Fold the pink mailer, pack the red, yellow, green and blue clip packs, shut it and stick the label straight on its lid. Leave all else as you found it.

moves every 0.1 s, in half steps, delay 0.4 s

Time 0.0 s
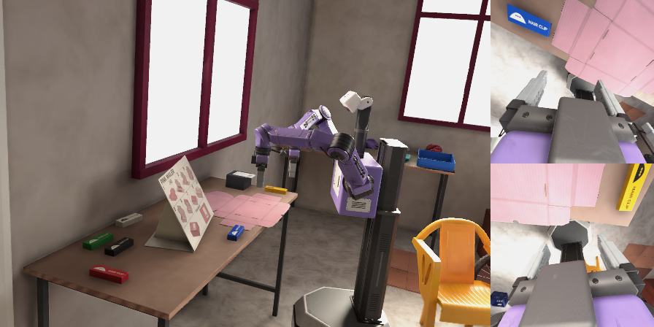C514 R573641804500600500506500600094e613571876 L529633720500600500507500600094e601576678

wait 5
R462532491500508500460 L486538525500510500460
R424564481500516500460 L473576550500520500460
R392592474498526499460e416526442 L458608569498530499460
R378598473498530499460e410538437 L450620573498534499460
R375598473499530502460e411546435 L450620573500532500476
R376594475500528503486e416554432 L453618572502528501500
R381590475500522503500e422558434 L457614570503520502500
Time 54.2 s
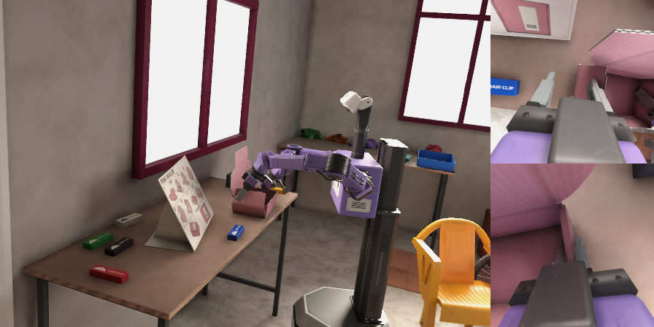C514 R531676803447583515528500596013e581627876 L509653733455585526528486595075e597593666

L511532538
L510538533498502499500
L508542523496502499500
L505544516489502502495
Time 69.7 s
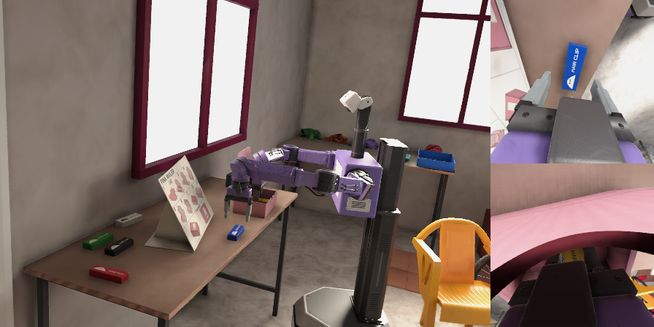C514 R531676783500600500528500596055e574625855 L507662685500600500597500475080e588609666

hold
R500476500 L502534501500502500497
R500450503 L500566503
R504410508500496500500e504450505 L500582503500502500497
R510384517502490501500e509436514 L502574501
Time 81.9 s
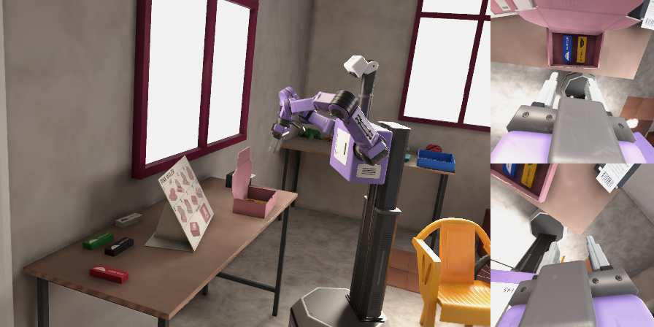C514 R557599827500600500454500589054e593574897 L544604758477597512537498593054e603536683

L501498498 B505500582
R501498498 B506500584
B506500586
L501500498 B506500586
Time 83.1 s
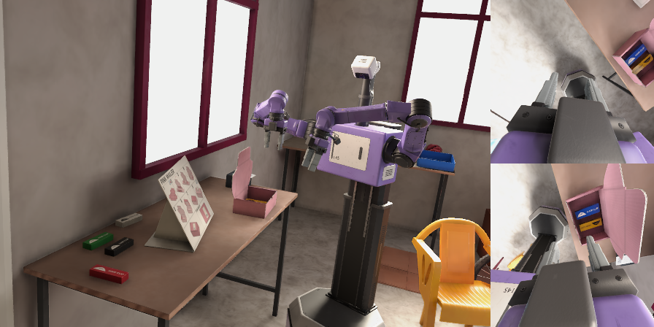C514 R542599751500600500409500540054e528574832 L576604689475597495470497596054e666536667

L499500502 B503500548
B502500540
L498498503 B502500532
B502500523
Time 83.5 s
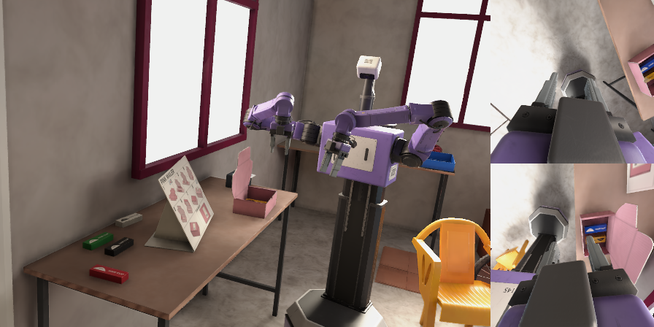C514 R549599727500600500402500520054e517574799 L595604673476597490451497587054e690536672

R499500502 B502500514
R498500503 L497500500 B501500506
B503500502
B509500502
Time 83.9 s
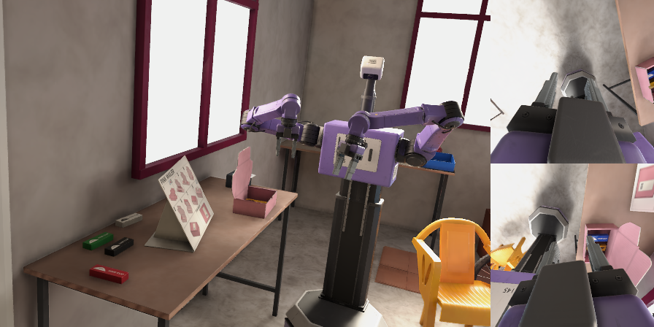C514 R553599717500600500401500511054e515574787 L604604668477597487443497582054e698536675

B517500503
B524500506
L498504493 B531500509
B538501511
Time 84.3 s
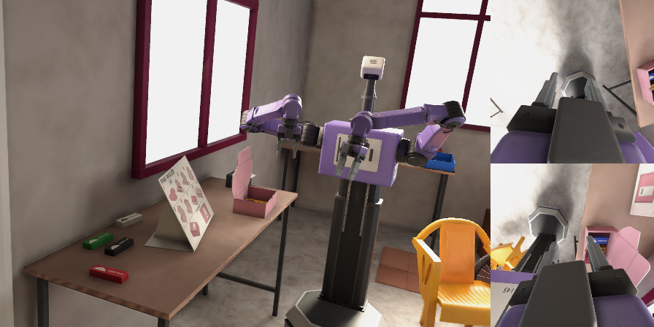C514 R553599715500600499400500509054e514574782 L605603666478597487441498581054e700536675

B544501512
B549501512
B554501512
B559501513
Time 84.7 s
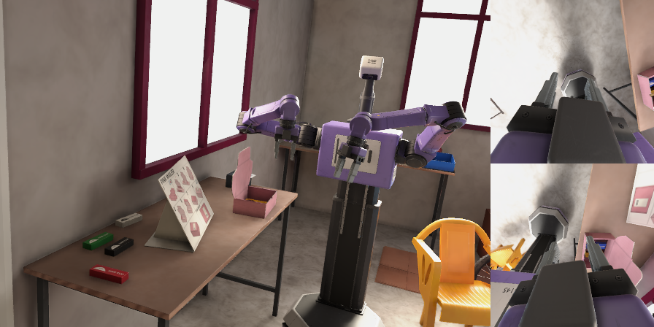C514 R549599701500600500400500507054e508574768 L602604654478597486440498580054e697536665

B564501514
B567501515
B570501516
B572501516
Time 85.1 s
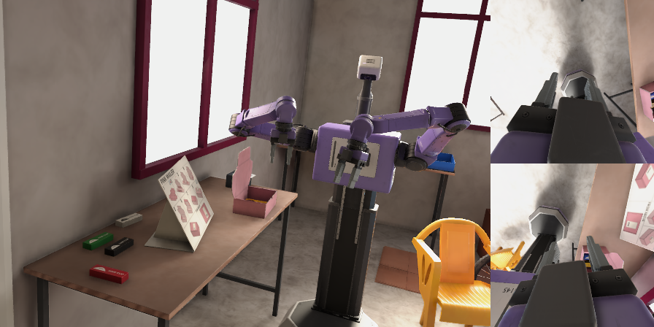C514 R544599680500600500400500504054e502574749 L598604635478597486437498578054e693536652

B574501517
B575501518
B575501518
B575501517
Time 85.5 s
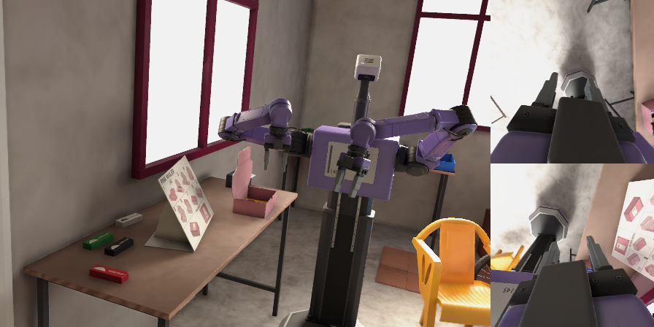C514 R535599645500600500400500499054e489574709 L592604602479597485433498575054e685536622

L502500501 B574501517
B572501517
B569501517
B566501515
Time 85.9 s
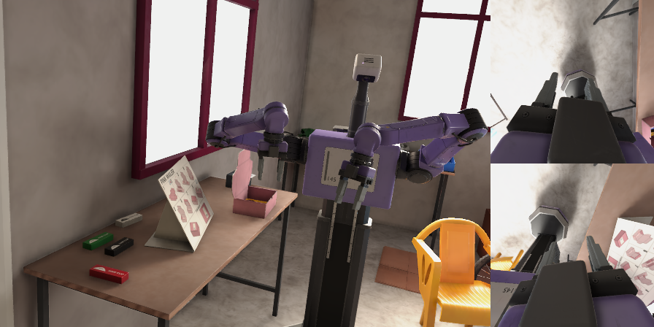C514 R529599610500600500400500493054e480574671 L588604570480597484430497571054e680536595

B563501514
B558501513
B553501512
B548501511
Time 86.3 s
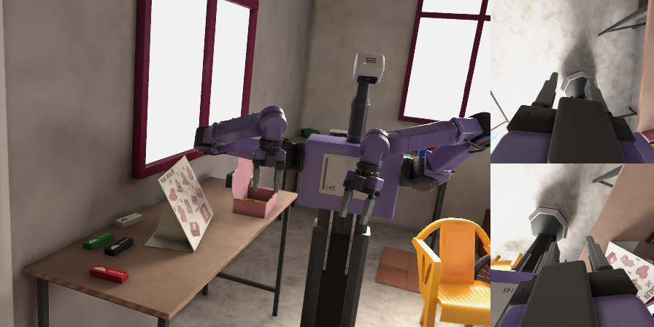C514 R525599578500600500401500489054e473574636 L586604541481597483426497567054e677536570

B542501509
B536501508
B529501506
B522501504
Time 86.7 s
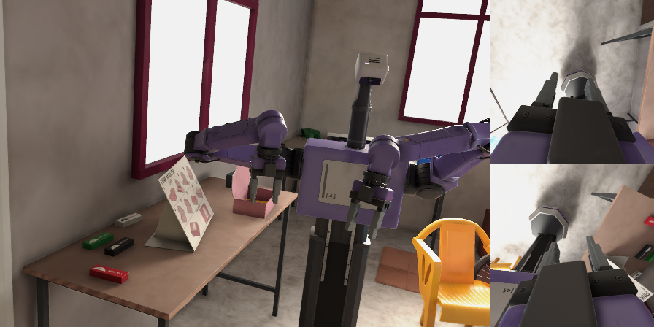C514 R523599555500600500401500485054e469574615 L585604520481597482424497565054e675536554

B515500501
B509500500
B504500498
B503500493
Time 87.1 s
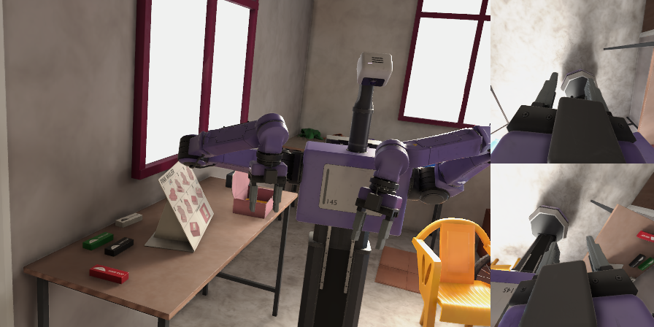C514 R523599537500600500402500483054e467574593 L585604504482597482422497563054e675536539

B507500483
B512500473
B517500463
L495502496 B521500454
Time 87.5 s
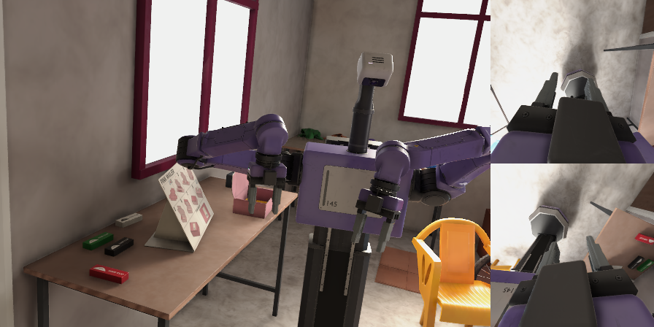C514 R522599536500600500401500483054e466574592 L584604502482597482423497564054e673536535

R497500500 B524499445
B527499437
B530498431
L497500500 B532498426
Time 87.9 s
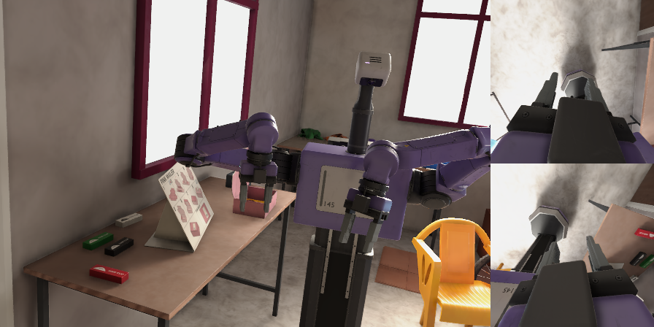C514 R513599537500600500400500493054e463574598 L572604498480597483429497571054e664536522

B534498421
B536497418
R499500502 B538497414
B538497414
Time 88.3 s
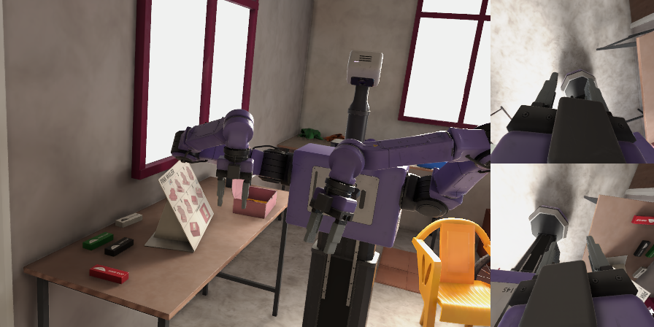C514 R496599544500600500401500512054e459574613 L546604494477597488444497583054e641536500

B538497415
B537497415
B536497418
B535497421
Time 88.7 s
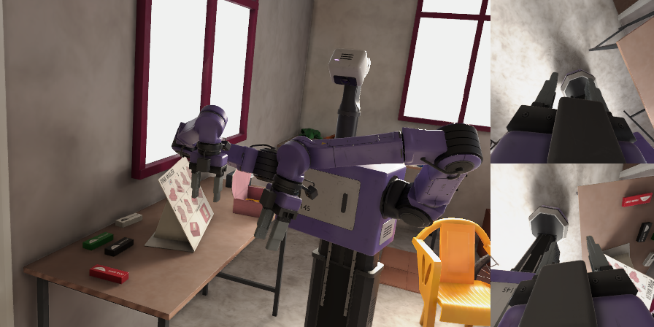C514 R480599554500600500406500533054e458574628 L518604495475597493463497593054e617536483

B534497426
B531497432
B528498439
B525498446
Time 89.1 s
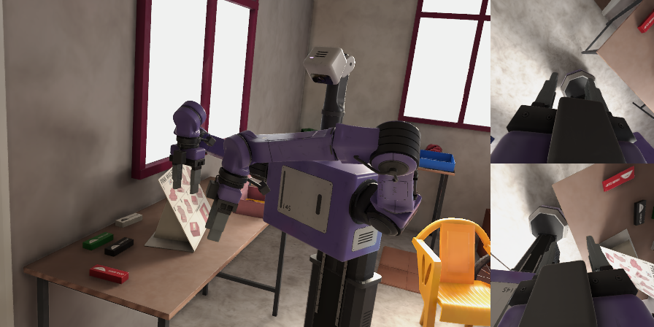C514 R462599573500600500418500557054e462574651 L483604505474597500489497599054e570536466

B521498454
B517499462
R501500498 B513499472
L504498498 B510499479
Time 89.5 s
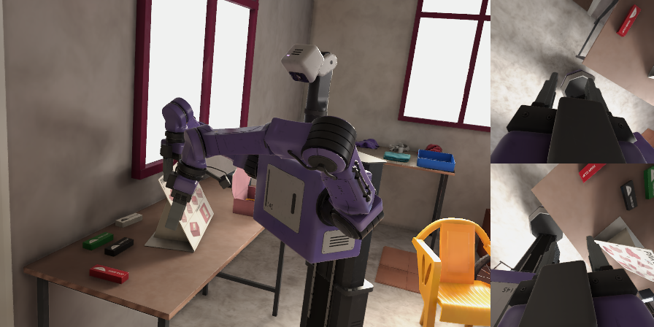C514 R453599588500600500430500572054e468574665 L461604517475597504508498600054e539536463

B505499488
R502498497 L502500497
hold
hold
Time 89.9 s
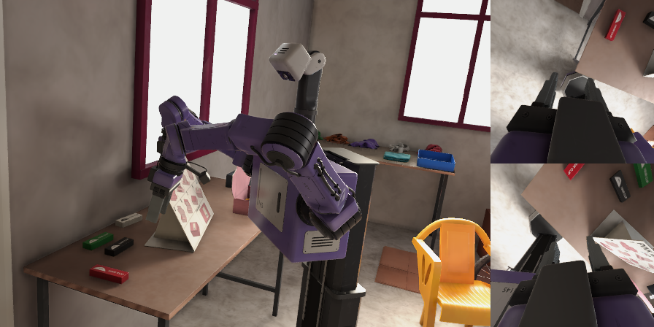C514 R450599595500600500437500578054e471574671 L451604524475597507517498598054e524536463

R500500500
hold
hold
hold
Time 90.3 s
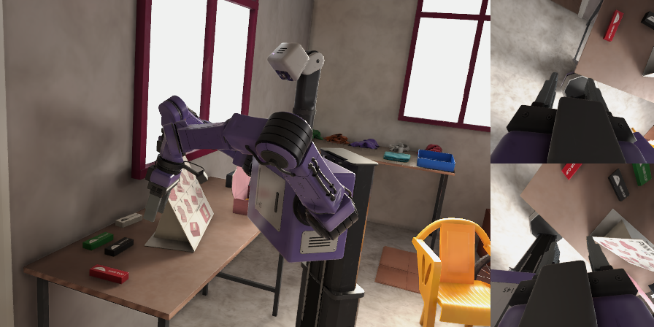C514 R450599595500600500437500578054e471574671 L451604525475597507518498598054e523536463

hold
hold
Re506486502
Re512476507
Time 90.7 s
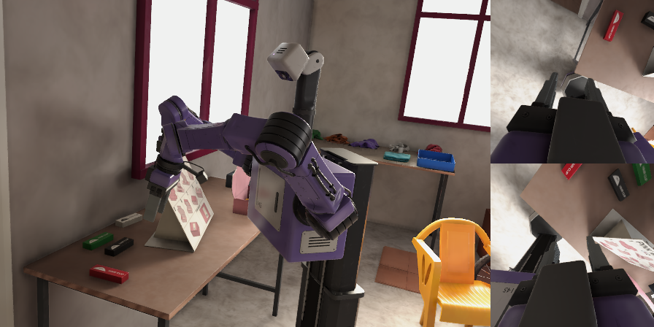C514 R450599596500600500438500578054e471574671 L451604525475597507518498598054e523536463

Re517468508
Re518464506
Re520464507
Re521460506
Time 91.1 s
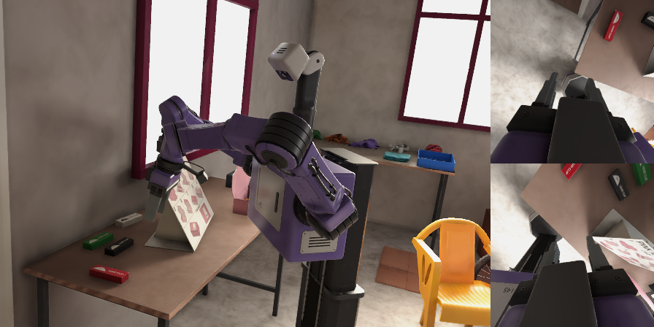C514 R450599596500600500438500578054e472573671 L451604525475597507518497598054e523536463

Re522460504
Re523458502
Re524458501
Re524458501
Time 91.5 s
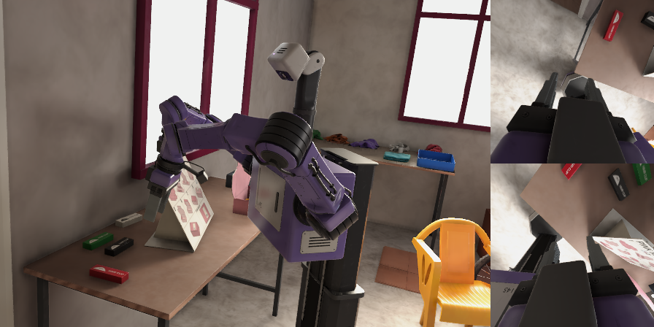C514 R450599596500600500438500578054e475567672 L451604525475597507518497598054e523536463

Re527454498
Re527454498
hold
hold
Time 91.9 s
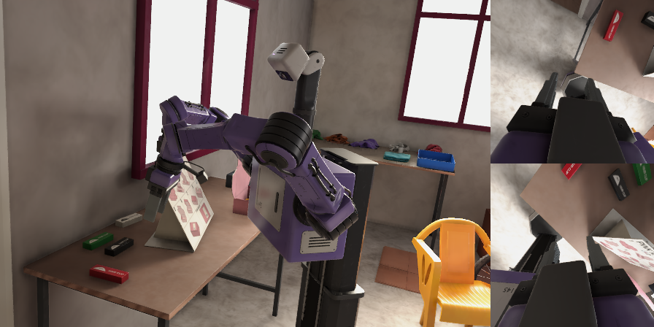C514 R450599596500600500438500578054e478561673 L451604525475597507518497598054e523536463

hold
hold
R479524542495494504500e508562533 L478532529500502503500
R455548584490488507526e524614561 L457564558500506507526
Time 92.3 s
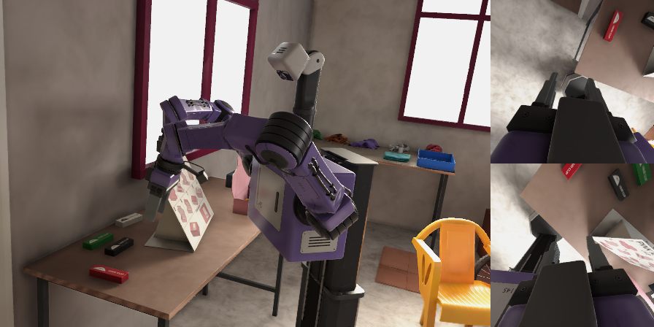C514 R450599596500600500438500578054e482554672 L451604525475597507518498598054e523536463

R427566613480480513500e543656575 L440592583500510510500
R408572619476476519500 L431598595499512514500
R392570607472474524500 L432600597501514518500
R383566592474472525500 L436600592503514520500e423546575
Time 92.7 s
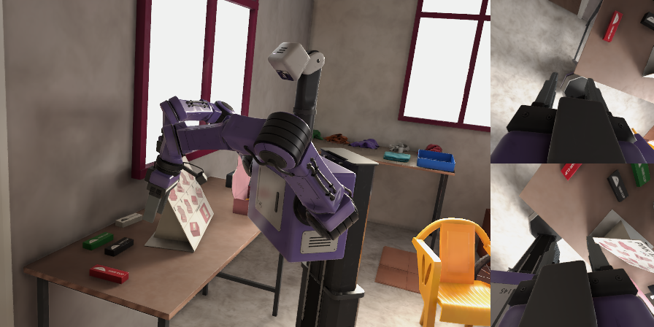C514 R448601598499600499436500577055e483555673 L449606526474596507518497598055e522536463

R375566579479470524500 L437600590503514520500e428556576
R370574570487470520500 L434600591504512518500
R366584562499470514500 L430602593505510516500
R365590556510470507500 L431600591505508516500
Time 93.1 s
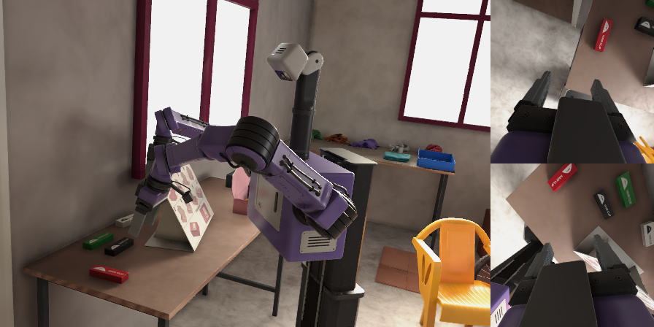C514 R431613619489598481425504566080e493585686 L437624543467594509526500597080e506543478

R368596549523472500500e407388440 L431602588505506514500e451588588
R372600541530476493500e381396408 L432600584506504512500e458602586
R378608533534480488500 L434596581504504511500e467610580
R385616526534486485500 L439590574503504510500e476620572
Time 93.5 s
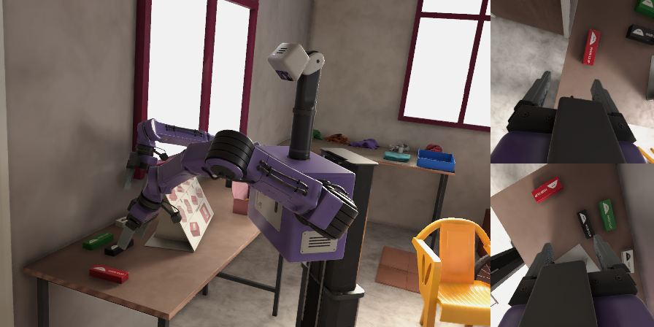C514 R409627629486596474414501551080e490582684 L426641558459590513532500595080e495554492

R407624517527490488500 L456566555502502507500e486600549
R431622508522494491500 L472542534e494572528
R459594502
R477560500 L496506505500500503500
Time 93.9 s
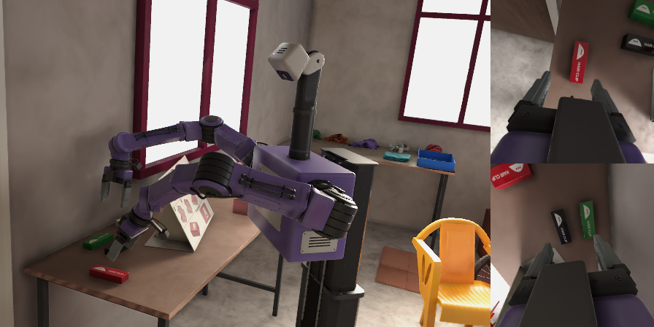C514 R389644636495599490409500540080e469569667 L415657572455588516534500594080e489572506

R488528499
R494510498502500501500
hold
hold
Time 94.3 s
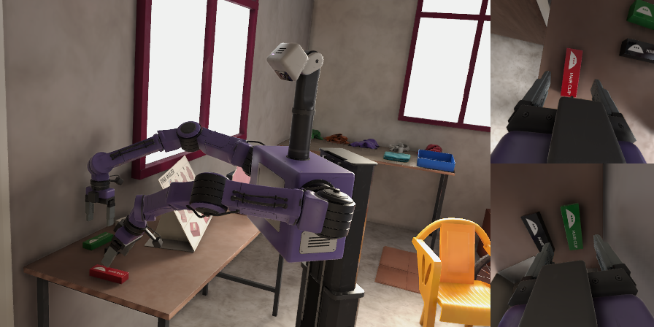C514 R381660638500600499407501538080e458574654 L412663576454587517534500594080e488581509

hold
hold
hold
hold
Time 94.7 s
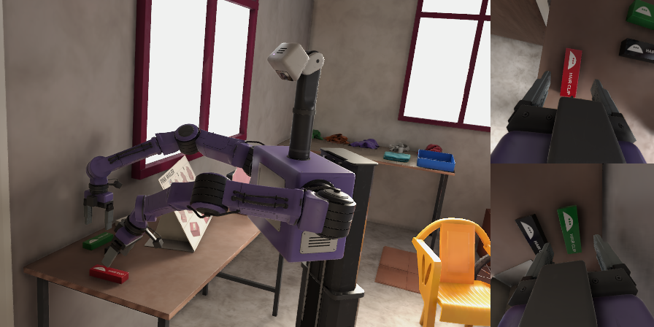C514 R380662638500600500407500538080e457577652 L412663577453587517534500594080e488581509

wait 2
R504532498500504500497 L489530502503496510497e500528500
R504564498500506500500 L479556504507494518496
R504582498500506500497 L473572510e505578514
R501576498 L469564512504498511497e508580523
R500556500500502500497 L473548510502498504500e512574521
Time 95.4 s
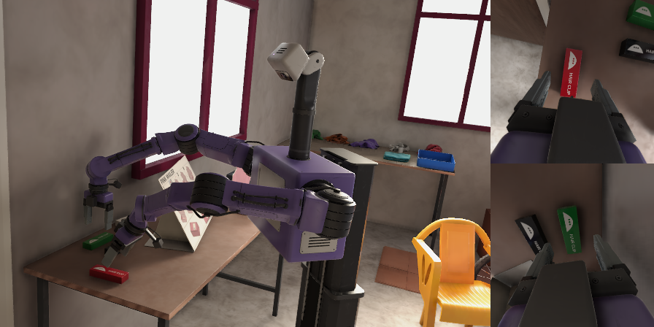C514 R380662638500600500408500538079e456577651 L412663576453587517534500594080e488582509

R503538500 L481532506500498503497e510552523
R503520500500500500497 L490518503
L496510502500500500497
R500504500500500500497
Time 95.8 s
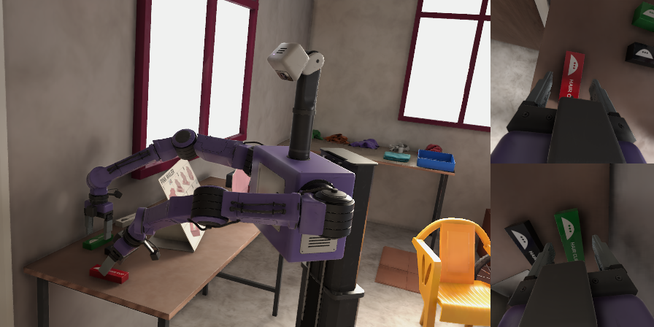C514 R380673637500600500409500541074e455582649 L408672578446582518532500595073e488591511

L500500500500500500497
R500500500500500500497
L500498500500500500497
R500498500500500500497 L500500500
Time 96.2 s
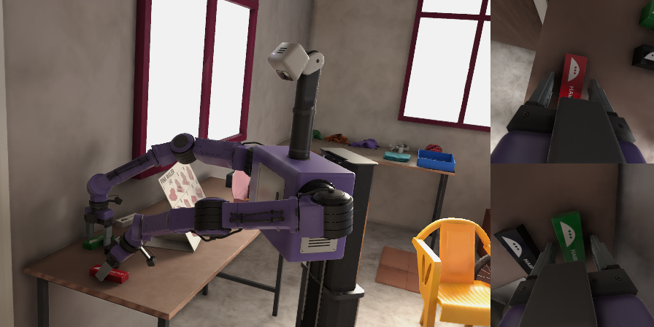C514 R380678637500600500409500541065e454585648 L405677578446582518531500595067e490598515

L500500500500500500497
R500500500500500500497
L500500500500500500497
R500500500500500500497
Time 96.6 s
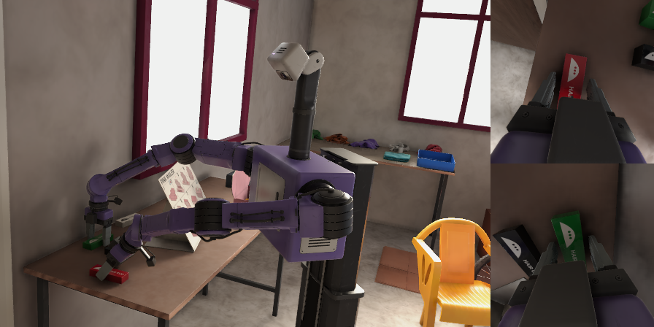C514 R380679637500600500409500541059e454585647 L405677578446582518531500595061e490598515

L500500500500500500497
R500500500500500500497
L503500500500500500497
R501500498500500500497
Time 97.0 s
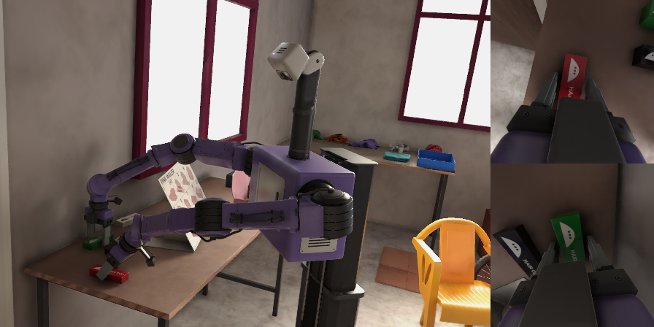C514 R380679637500600500409500541053e454585647 L405677578446582518531500595055e490598515

L501498498500500500497
R501498498502500501497
L500500500500500500497
R500498500500500500497 L500500500
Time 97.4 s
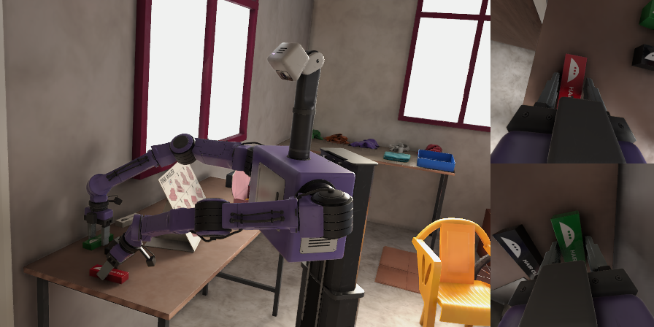C514 R380679637500600500409500541047e454585647 L405677579446582518531500595049e490598515

L500500500500500500497
R500500500500500500497
L500500500500500500497
hold
